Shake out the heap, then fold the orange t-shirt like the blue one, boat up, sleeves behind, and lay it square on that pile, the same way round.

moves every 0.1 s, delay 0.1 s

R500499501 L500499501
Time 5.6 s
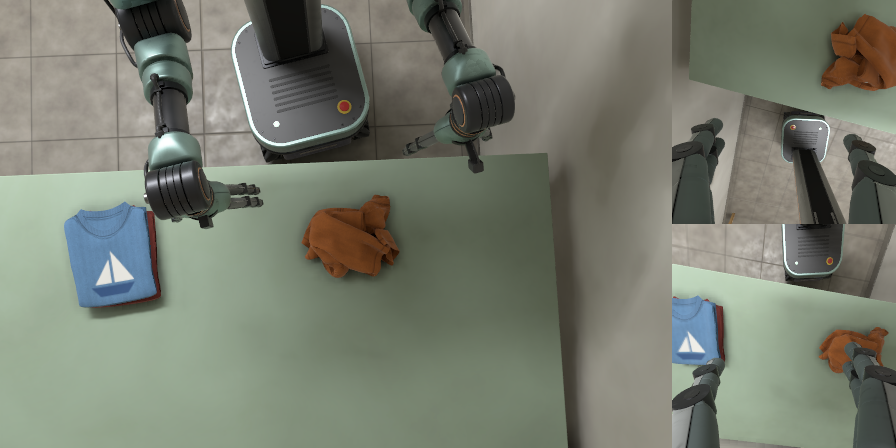C586 R447737273500600500597500526126t500425646i512574647m488574647e427705345 L552744305500600500403500474126t500575645i512426647m488426647e531707379

B503503494
B511511479
B522521461
B530528449
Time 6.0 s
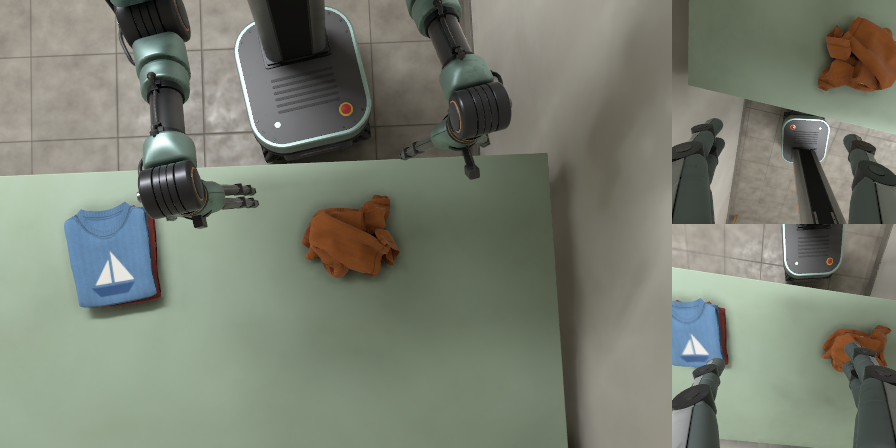C586 R444737273500600500598500522126t500425646i512574647m488574647e428705345 L550743301501600500402500478126t500575645i512426647m488426647e533707376

B532529445
B528526451
B521519464
B509509483
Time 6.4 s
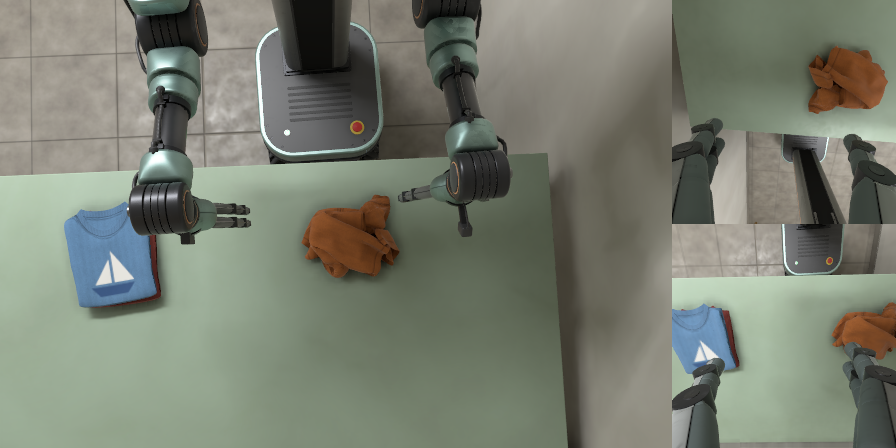C586 R441738266500600501600500507126t500425646i512574647m488574647e434705342 L551745278500600501400500493126t500575645i512426647m488426647e542707357

hold
hold
hold
hold
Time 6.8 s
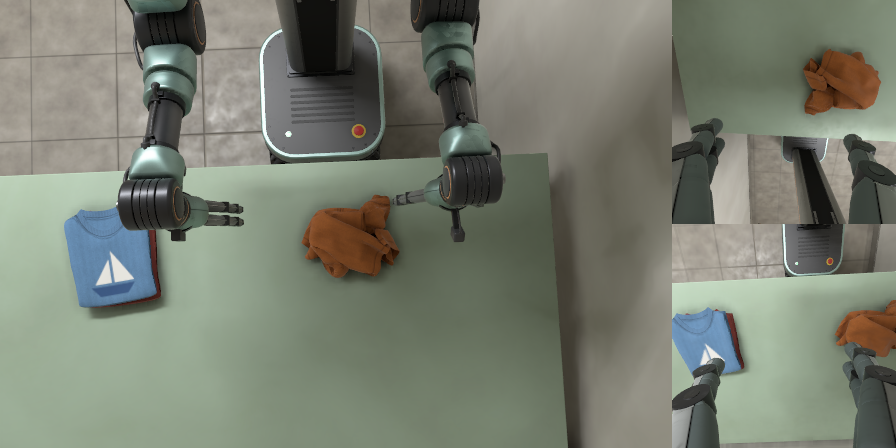C586 R437737268500600500600500505126t500425646i512574647m488574647e434706343 L547743278500600500400500495126t500575645i512426647m488426647e543707354

hold
hold
hold
hold
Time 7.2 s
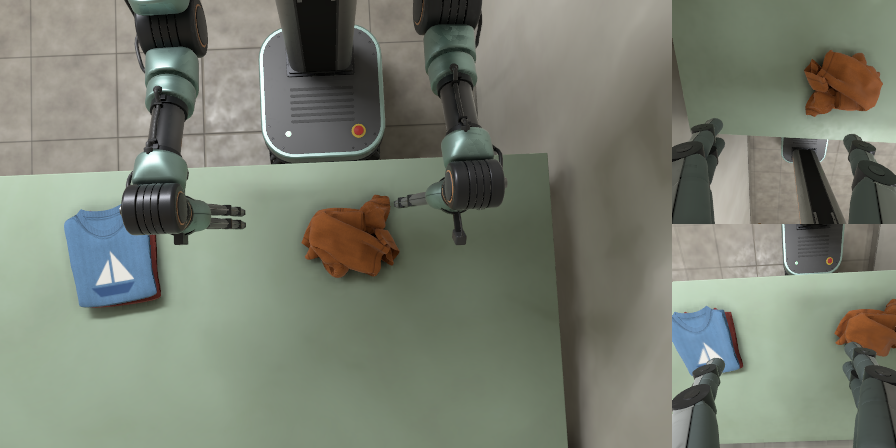C586 R439737266500600500600500505126t500425646i512574647m488574647e434705342 L549745276500600501400500495126t500575645i512426647m488426647e543707354

hold
hold
L499501500500508500500t500498501i500502501m500502501
L498502499500516500500t500492503i500507502m500507502
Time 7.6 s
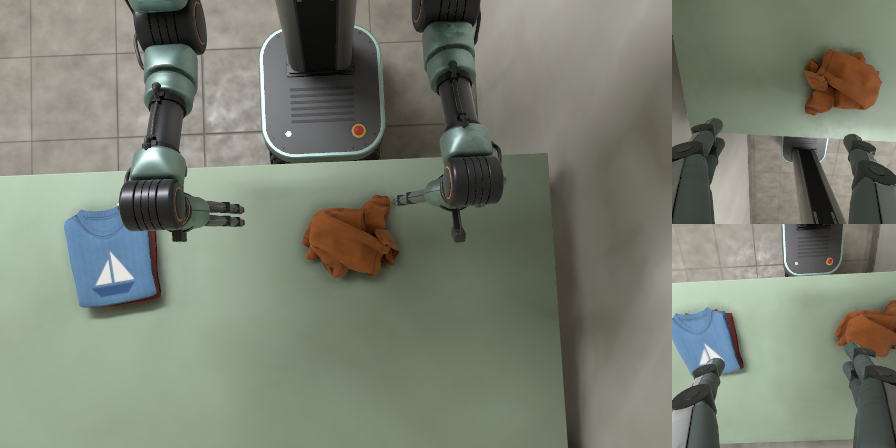C586 R438737268500600500600500505126t500425646i512574647m488574647e435705342 L548744278500600500400500496126t500575645i512426647m488426647e543707354

L496503499500519500500t500496501i500502501m500502501
L495503500500519500500t500492503i500506502m500506502
L495503501500519500500t500501498i500500499m500500499
L496502502500519500500t500500498i500501499m500501499
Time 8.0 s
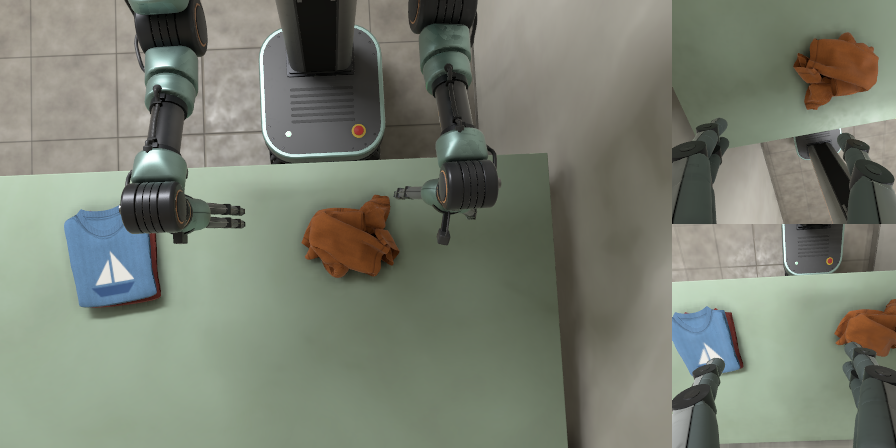C586 R438737267500600500600500505126t500425646i512574647m488574647e435705342 L547746277500600500403500524120t500568648i512431648m488431648e542707354

L497503501500519500500i500500498m500500498
L497504500500519500500t500498499i500502499m500502499
L496504500499519500500t500496499i500503499m500503499
L496503500499519500500t500496500i500504500m500504500
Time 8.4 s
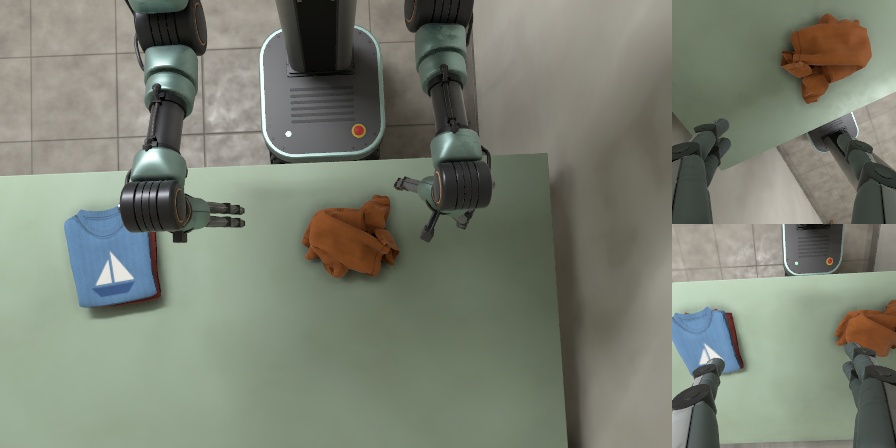C586 R438737267500600500600500505126t500425646i512574647m488574647e435705342 L545747277500600501412500547119t500568646i512433647m488433647e540707354

L496504501500518500500t500497500i500504500m500504500
L496504501500519500500t500497500i500505500m500505500
L496504500500519500500
L496504500500519500500t500494500i500505500m500505500
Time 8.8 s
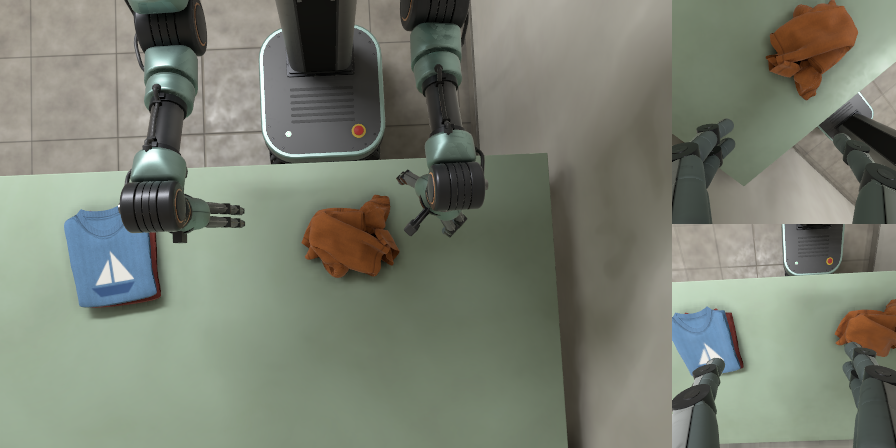C586 R438737267500600500600500505126t500425646i512574647m488574647e435705342 L543749276500600500431500572107t500563646i512439647m488439647e539707354

L496505500500519500500t500497500i500505500m500505500
L496505501500518500500t500494500i500505500m500505500
L496505501500518500500t500498500i500505500m500505500
L496504501500519500500t500495500i500505500m500505500
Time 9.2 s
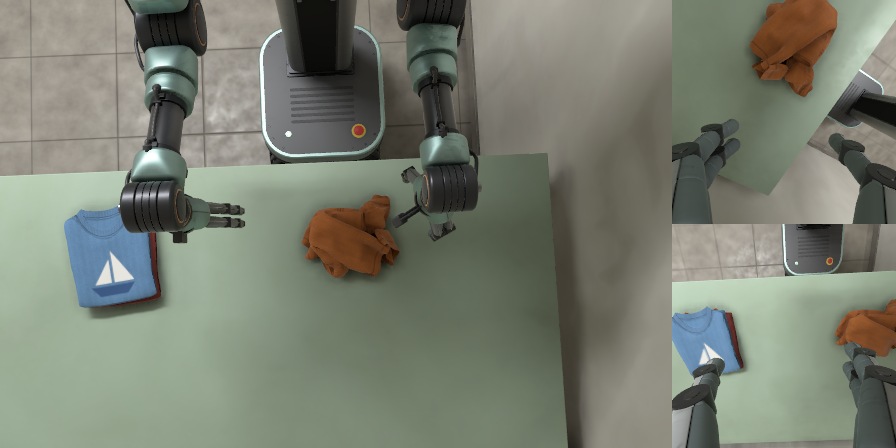C586 R438737267500600500600500505126t500425646i512574647m488574647e435705342 L542752276500600500453500588096t500558646i512444647m488444647e537707354

L497505500500518500500t500498500i500505500m500505500
L498503500500512500500t500498500
Lt500497500
hold
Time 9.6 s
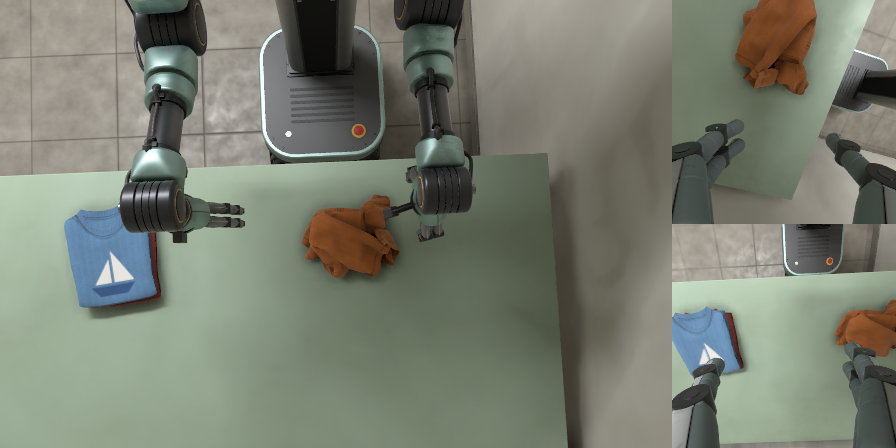C586 R438737267500600500600500505126t500425646i512574647m488574647e435705342 L540754275500600500473500596088t500555646i512449647m488449647e536706354

Lt500495500i500505500m500505500
Lt500490500i500509500m500509500
Lt500499500i500501500m500501500
Li500496500m500496500
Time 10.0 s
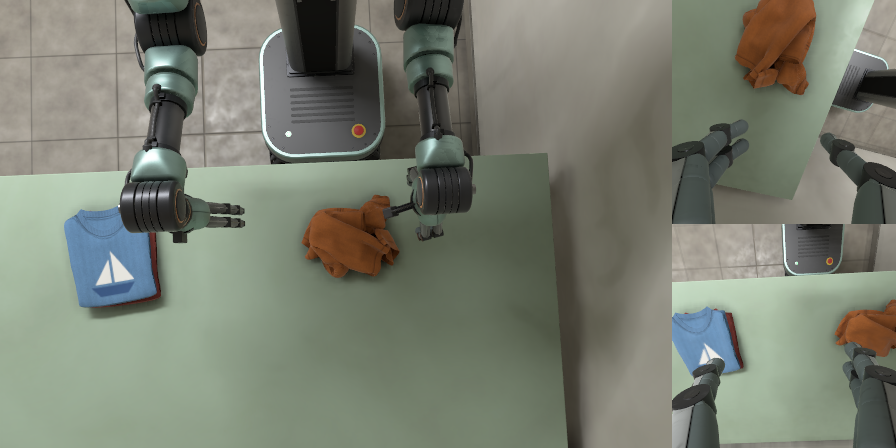C586 R438737267500600500600500505126t500425646i512574647m488574647e435705342 L540754275500600500473500596075t500547646i512455647m488455647e536706354

L501499502i500495500m500495500
hold
L500499502
hold
hold
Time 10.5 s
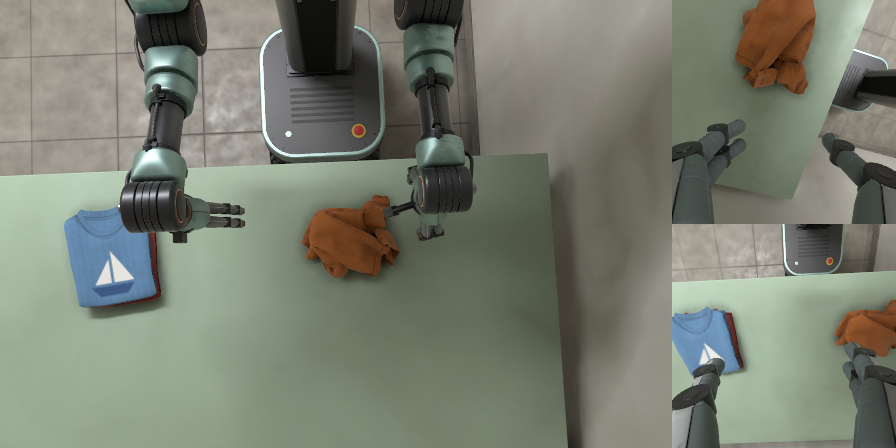C586 R438737267500600500600500505126t500425646i512574647m488574647e435705342 L540754276500600500473500596083t500551646i512450647m488450647e536706355

hold
L500503501499508502500t500498500i500501500m500501500
L499507500499515503500t500497500i500503500m500503500
L499510500499518503500t500493500i500504500m500504500
L499509500498518503500t500497500
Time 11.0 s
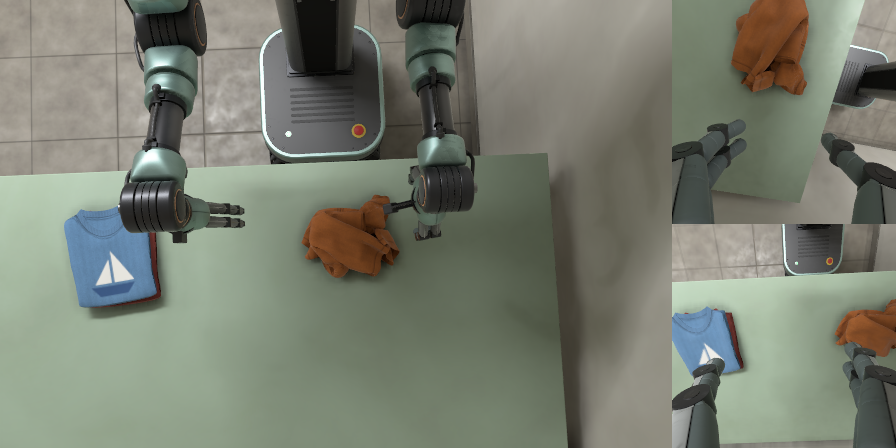C586 R438737267500600500600500505126t500425646i512574647m488574647e435705342 L540755276498600500484500599081t500549646i512451647m488451647e538707355

L498510501498518503500t500497500i500504500m500504500
L498509500499518503500t500490499i500509500m500509500
L498508500499518503500t500499500i500503500m500503500
L499508500498518503500t500497500i500505500m500505500
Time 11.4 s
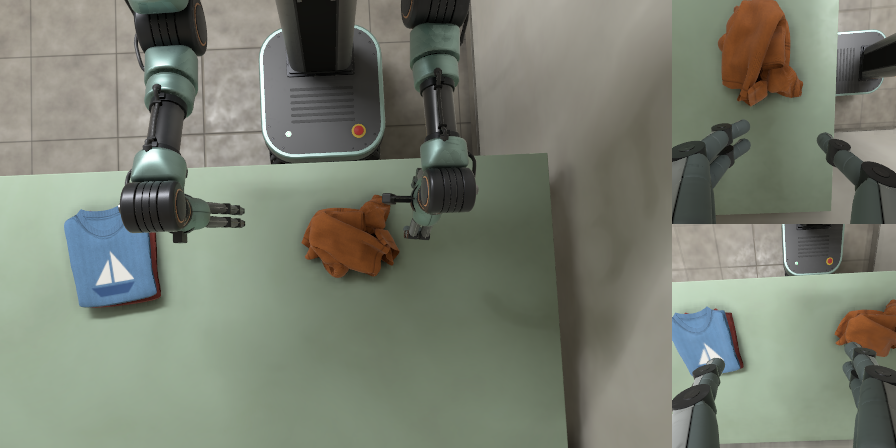C586 R438737267500600500600500505126t500425646i512574647m488574647e435705342 L539760275494600499510502599069t500543646i512457647m488457647e540707355

L498509500498518502500t500502500i500499500m500499500
L497508501498518501500t500499500i500501500m500501500
L497507500497518501500
L497508501497518501500
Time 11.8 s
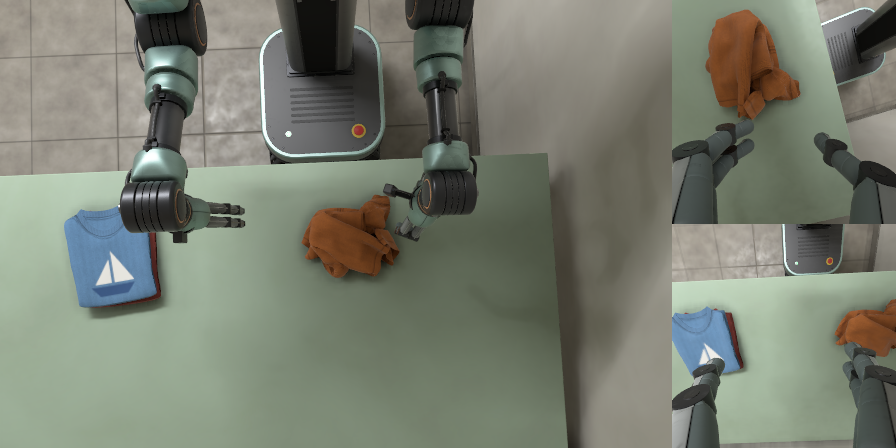C586 R438737267500600500600500505126t500425646i512574647m488574647e435705342 L538764275490600499536505593065t500542645i512459647m488459647e541707355

L497508500497517501500t500496500i500503500m500503500
L497508500497517501500t500498500
L497508500497518501500t500494499i500505499m500505499
L496508501497518501500t500499500i500502500m500502500
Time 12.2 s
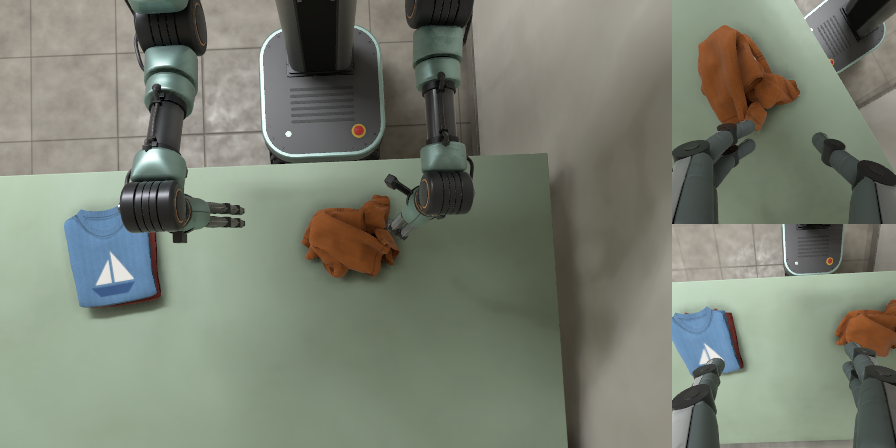C586 R438737267500600500600500505126t500425646i512574647m488574647e435705342 L537767274488599497559509580061t500539646i512461647m488461647e541707356

L496507500497518501500t500495500i500503500m500503500
L496507501497518501500t500499500i500500501m500500501
L496507500497518501500i500501500m500501500
L496507500497517501500t500499500
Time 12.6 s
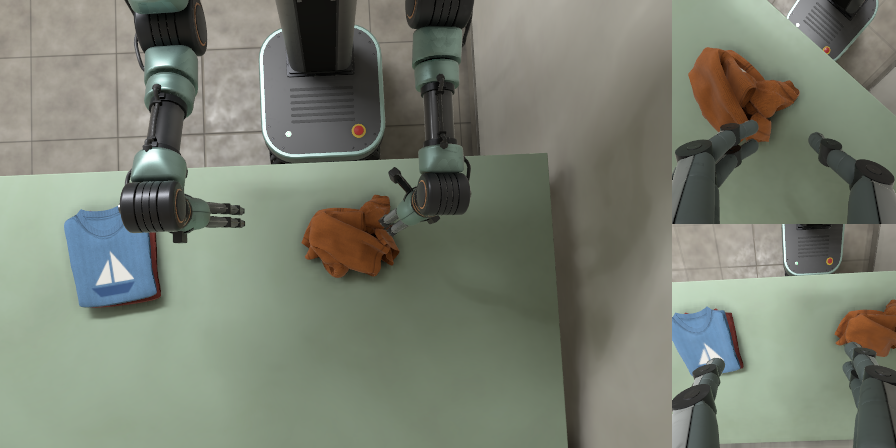C586 R438737267500600500600500505126t500425646i512574647m488574647e435705342 L535771274486599497579513561054t500535645i512464647m488464647e541707356

L496507500497517501500t500496500i500503500m500503500
L496507500497518501500t500499500
L495507500497518501500t500495500i500504500m500504500
L495507500497518501500t500499500
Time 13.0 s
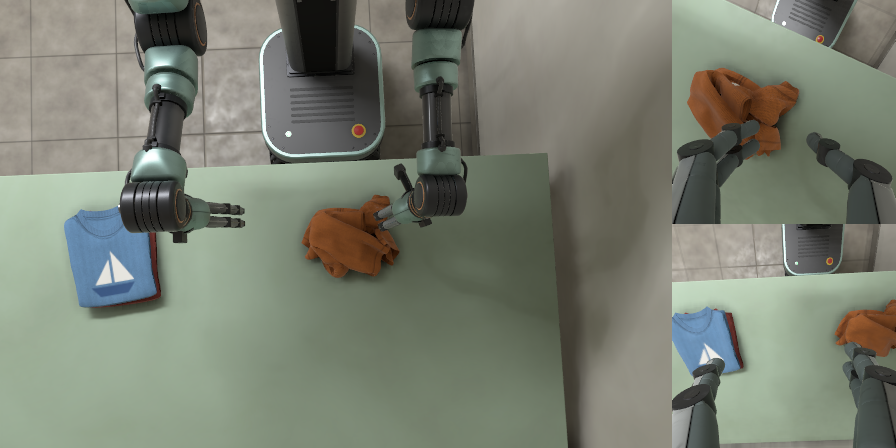C586 R438737267500600500600500505126t500425646i512574647m488574647e435705342 L533775274484599497591516537050t500533645i512466647m488466647e541707355

L495507501497518501500t500496500i500503500m500503500
L495506500497518501500t500500501i500501500m500501500
L494506500497517501500t500500501i500501500m500501500
L494506500497517501500t500499500
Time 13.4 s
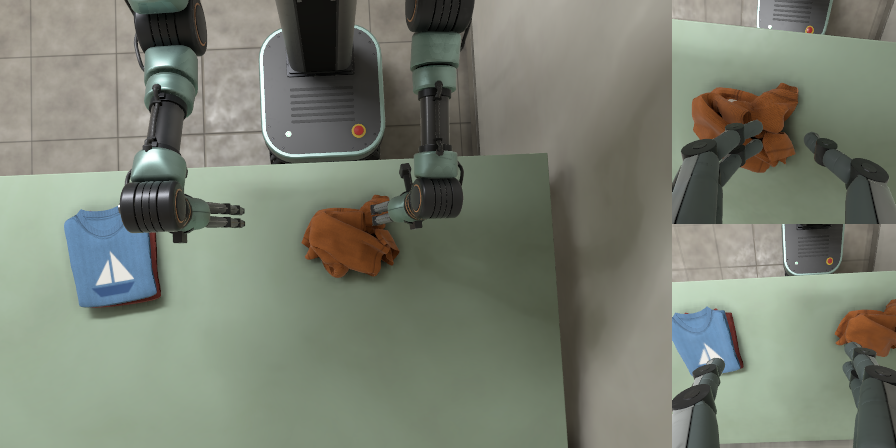C586 R438737267500600500600500505126t500425646i512574647m488574647e435705342 L531778273482598497597518515044t500531645i512469647m488469647e541707354

L494506500497518501500t500499500i500502500m500502500
L495505500497517501500
L497503501499510501500
L499501501500504501500
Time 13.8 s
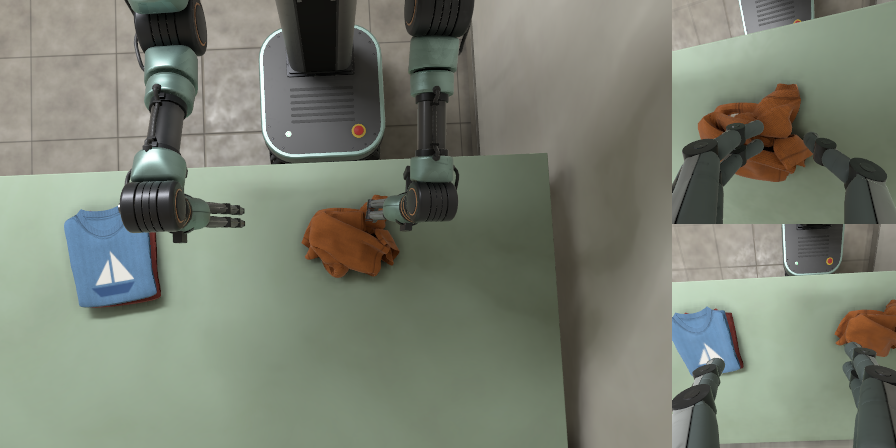C586 R438737267500600500600500505126t500425646i512574647m488574647e435705342 L529781273480598498597520485043t500530646i512470647m488470647e540706352

hold
hold
L500504501
L500509501
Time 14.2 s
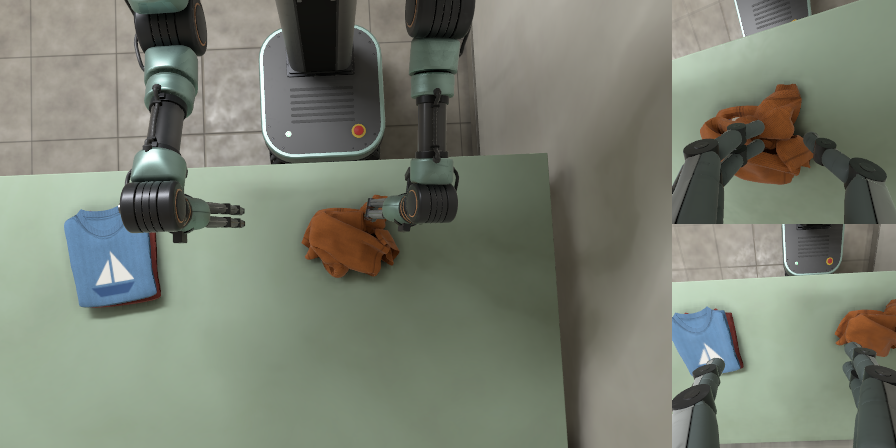C586 R438737267500600500600500505126t500425646i512574647m488574647e435705342 L528781273479598499596521481042t500530646i512471647m488471647e541706351

L500513501
L500516501
L500518501
L500518501
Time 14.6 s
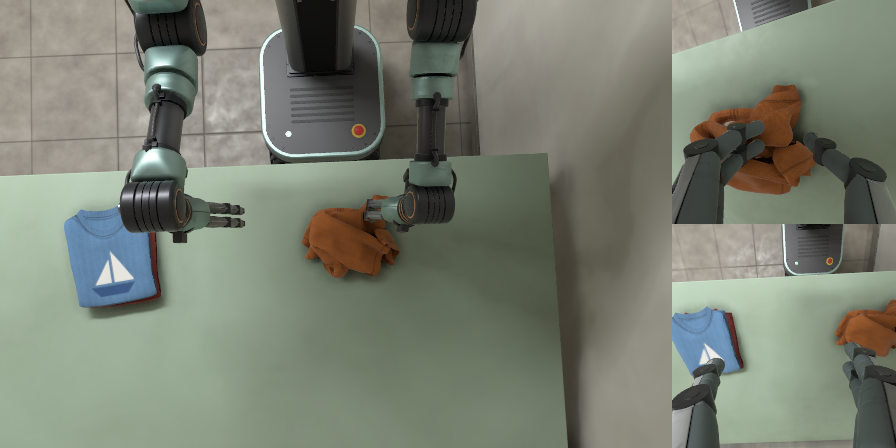C586 R438737267500600500600500505126t500425646i512574647m488574647e435705342 L528787273479598499596521482042t500530646i512471647m488471647e541705350

L501517501
L501517501
L500515501
L500511500
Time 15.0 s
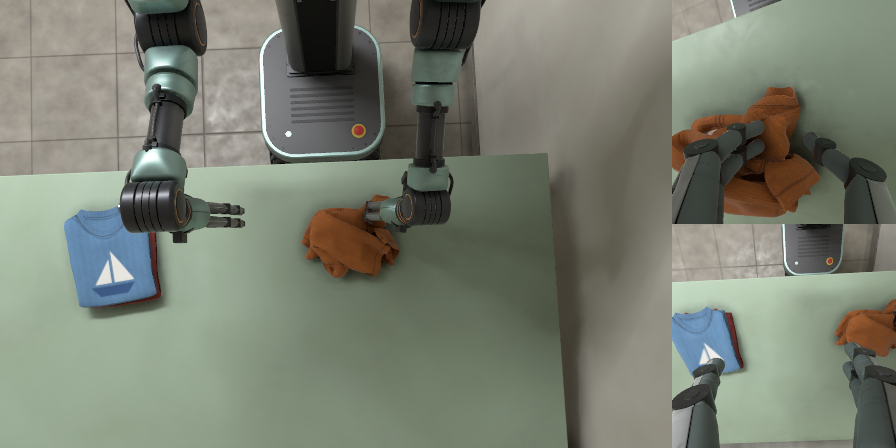C586 R438737267500600500600500505126t500425646i512574647m488574647e435705342 L528795273479598499596521482042t500530646i512471647m488471647e542704346

L500506501
hold
Lt500501500
Lt500498500i500503500m500503500
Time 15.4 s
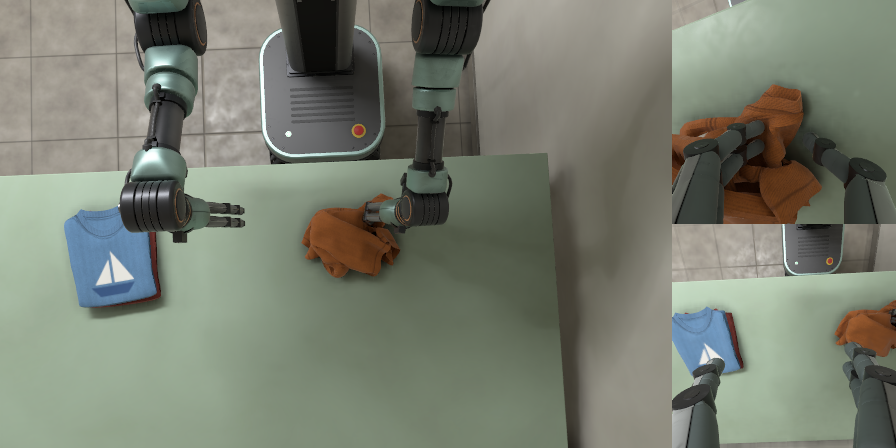C586 R438737267500600500600500505126t500425646i512574647m488574647e435705342 L528798273479598499596521482041t500529646i512471647m488471647e543703344

Lt500495499i500503499m500503499
L499501502t500489497i500508498m500508498
Lt500484495i500512497m500512497
Lt500503501i500500501m500500501
L501499501t500506503i500499502m500499502
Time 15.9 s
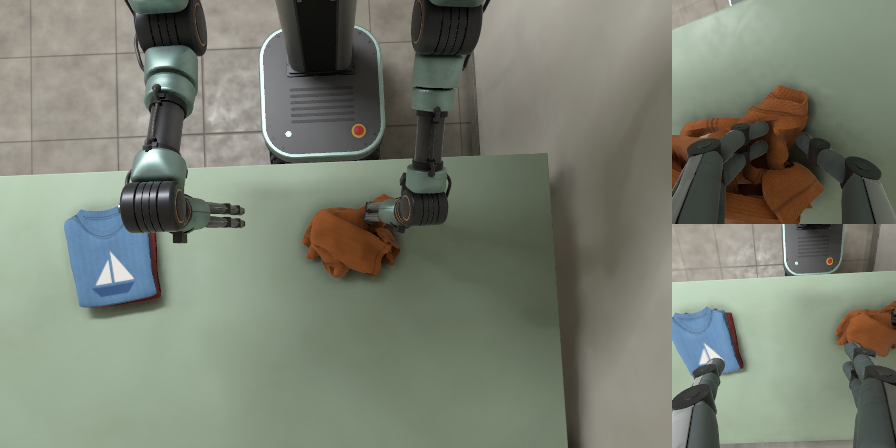C586 R438737267500600500600500505126t500425646i512574647m488574647e435705342 L528799273479598499596521482024t500519643i512477645m488477645e543703344

Lt500502502i500499501m500500501
L500500501t500492498i500505499m500505499
Lt500485495i500510497m500510497
Lt500485494i500512496m500512496
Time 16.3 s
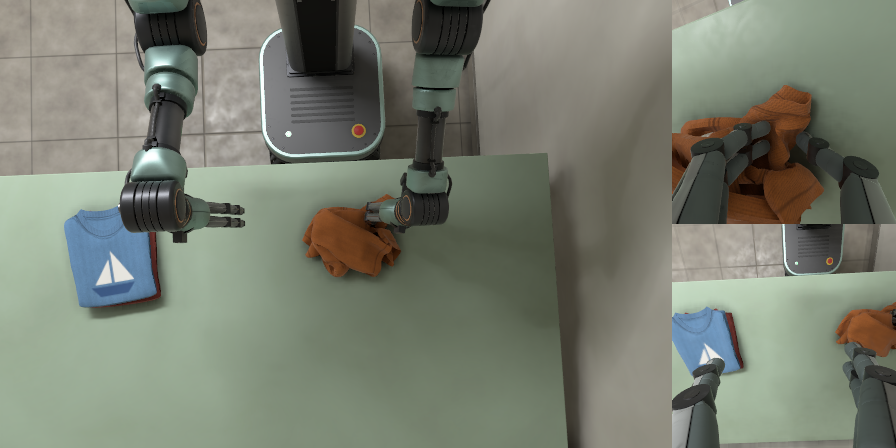C586 R438737267500600500600500505126t500425646i512574647m488574647e435705342 L528799273479598499596521482027t500522645i512477646m488477646e543703344

Lt500487496i500512497m500512497
L501500501i500509498m500509498
Lt500493498i500508498m500508498
L500500501t500494499i500506499m500507499
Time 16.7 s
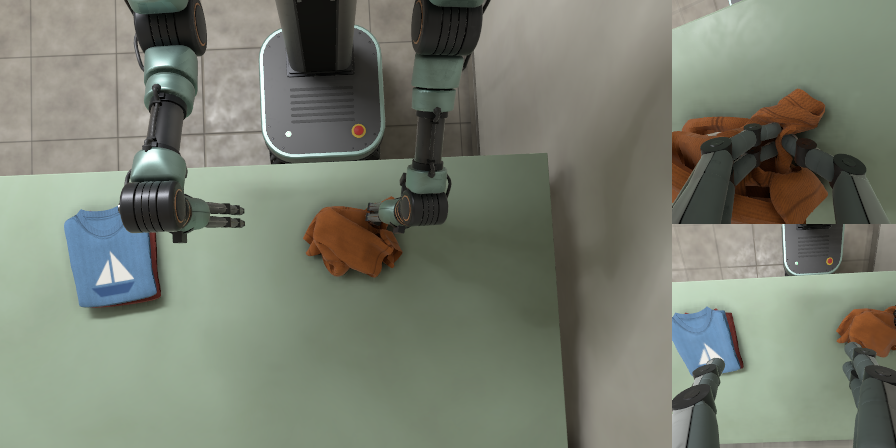C586 R438737267500600500600500505126t500425646i512574647m488574647e435705342 L528799273479598499596521482000t500505640i512489643m488489643e543703343

Lt500493497i500507498m500507498
L500501501t500492497i500508498m500508498
Lt500489495i500510497m500511496
Lt500486493i500512495m500513495
Lt500485492i500514494m500514494
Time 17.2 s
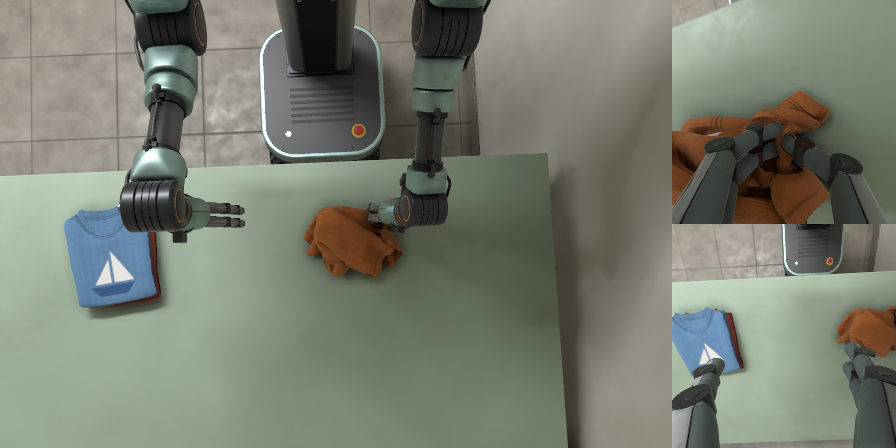C586 R438737267500600500600500505126t500425646i512574647m488574647e435705342 L528799273479598499596521482000t500505641i512491644m488490644e543703343

hold
L501501501m500514494
hold
hold
Lm500515494
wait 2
L500495501500499500500t500485491i500514494
L500488502500497500500
L500485502500497501500i500514494
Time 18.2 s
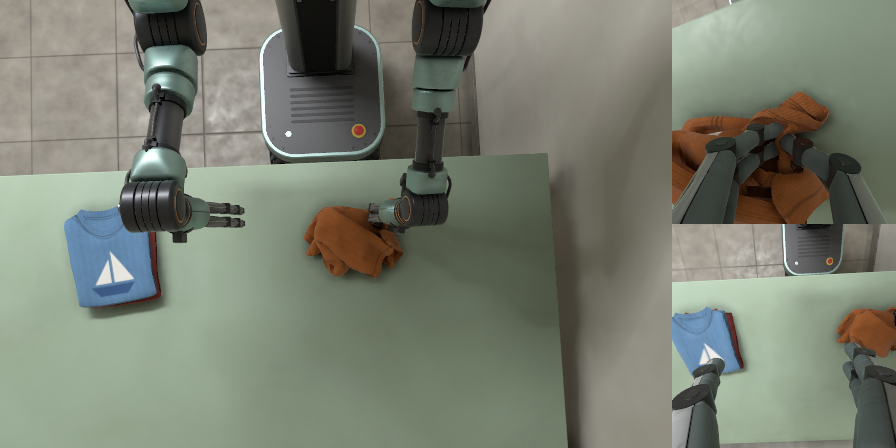C586 R438737267500600500600500505126t500425646i512574647m488574647e435705342 L528798273478598499596521482000t500504641i512491644m488491645e543703343

L500483501501497501500
L500483501501497501500t500484491i500514494
L500482501500497501500
L500482501500497502500
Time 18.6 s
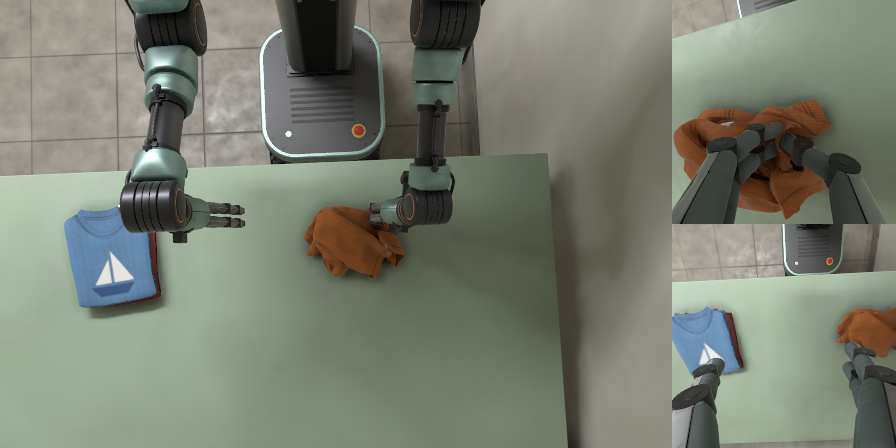C586 R438737267500600500600500505126t500425646i512574647m488574647e435705342 L528792273477597499597522487000t500504642i512491644m488491645e542705348

L500482501501497502500m500515493
L500482501502494503500i500515493
L500482501503490504500
L500482501504488505500
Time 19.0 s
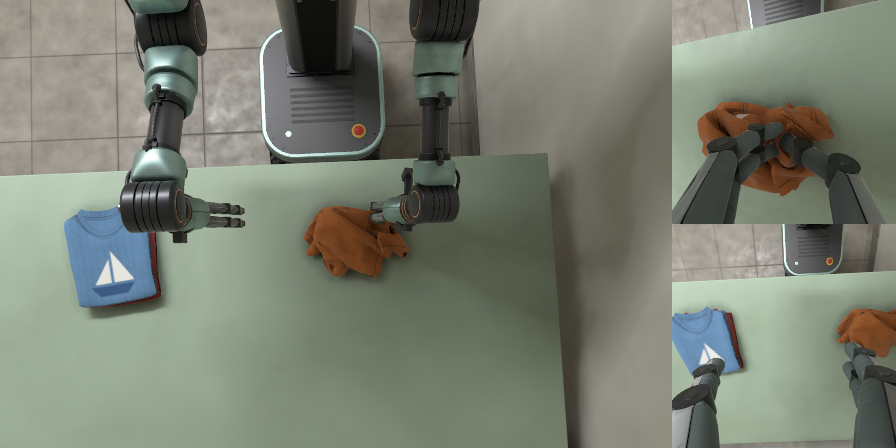C586 R438737267500600500600500505126t500425646i512574647m488574647e435705342 L528785273474597498596525493000t500504642i512491645m488491645e542706351

L499481501504488506500
L498481501503488506500
L498482501503488506500
L498481501504488505500
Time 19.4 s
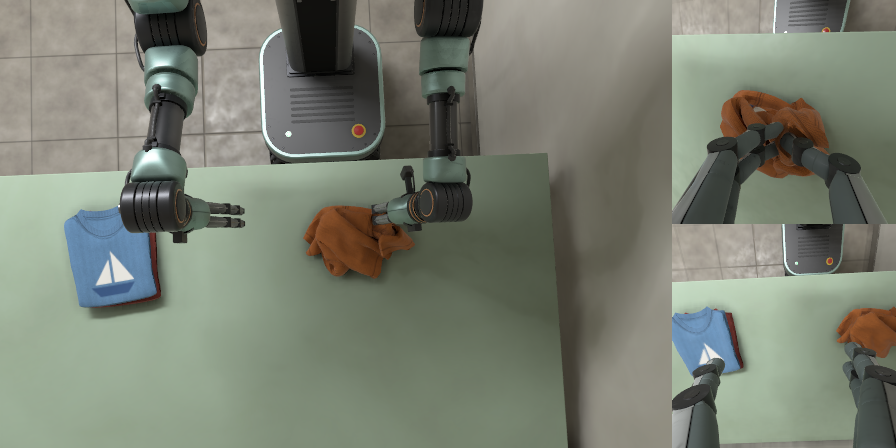C586 R438737267500600500600500505126t500425646i512574647m488574647e435705342 L527777273467594498594533512000t500504642i512492645m488491645e544707353

L498480500504488505500
L497481501504488506500
L497481501504488506500
L497480501503488506500
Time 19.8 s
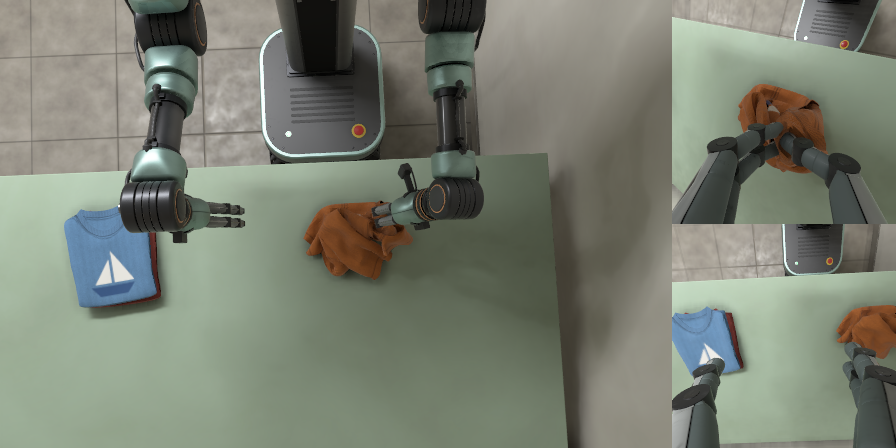C586 R438737267500600500600500505126t500425646i512574647m488574647e435705342 L526769273460592497587539530000t500504642i512492645m488491645e546707354

L496480501503488506500
L496480501504488505500
L495479501504488505500
L495480501503488506500
